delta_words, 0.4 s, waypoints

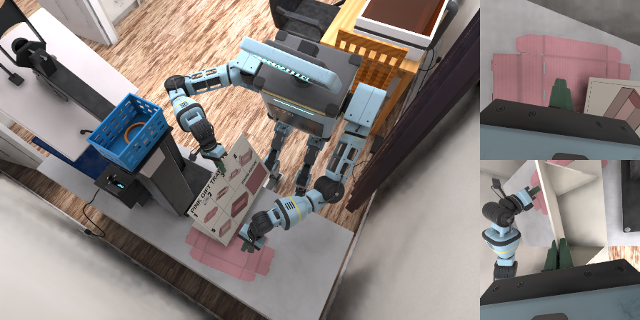R -139 1134 551, 31 85 -42, -75 49 44, 3. L -59 1348 270, -39 87 -30, -82 -18 54, 0. Base. Camera 2178, -5 88 46, 100 6 0

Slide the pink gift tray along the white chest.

R left 1 up 1 away 1 cw 1 close 2 L left 1 down 3 away 2 tipaway 0 B500500500
